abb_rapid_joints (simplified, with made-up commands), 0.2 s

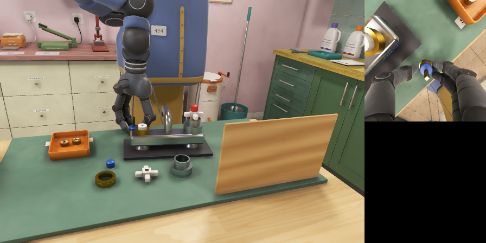R joints 119 39 -123 127 -68 10 -48, 598 -204 42, -3 -3 -100, -74 -67 4, 35, tips 0 -30 176, 15 28 178, -15 28 178. Torso joints 621. Base. Camera 1365 -271 410, -88 26 -41, 25 97 6
MoveAbsJ [118.8,39.3,-123.1,127.5,-67.8,10.3,-48.4], v10, fine, tool0;
g_MoveTo 34.7;
Set_thumb [0.0,-29.6,176.3];
Set_index [15.2,27.6,178.1];
Set_middle [-15.2,27.7,177.9];
Set_torso [621.3];
Set_base [0.0,0.0,0.0];

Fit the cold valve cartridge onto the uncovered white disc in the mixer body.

g_MoveTo 26.4;
Set_thumb [0.0,-26.3,176.1];
Set_index [15.2,23.5,178.1];
Set_middle [-15.2,23.4,177.9];
